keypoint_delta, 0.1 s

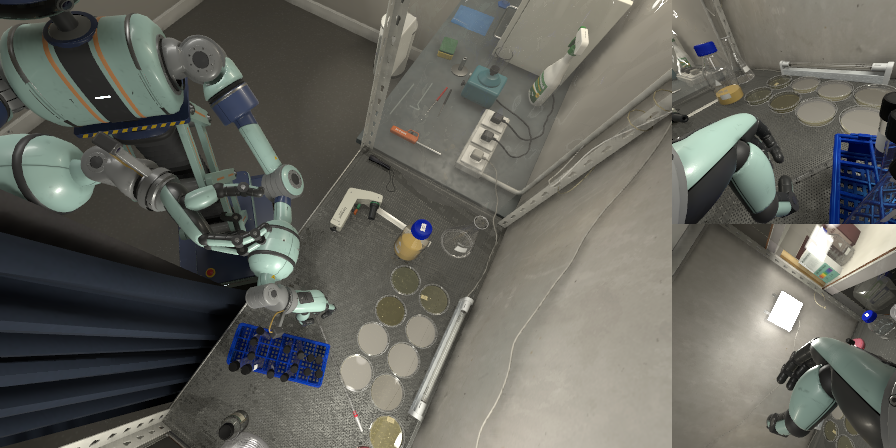R -95 414 194, 98 0 22, 21 23 -95, 40, tips 15 19 125, 24 74 125, 6 74 125, -10 41 66. L -9 910 93, 13 94 -32, -92 -1 -39, 9, tips 17 -29 106, 18 -64 107, 7 -43 74, -10 -40 66. Camera 945, 4 92 39, 100 -5 0

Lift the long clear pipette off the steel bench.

R500500500499499504501502495t500500500i500500500m500500500r500500500 L501518498497501498505501502t500500500i500499500m500500500r500500499
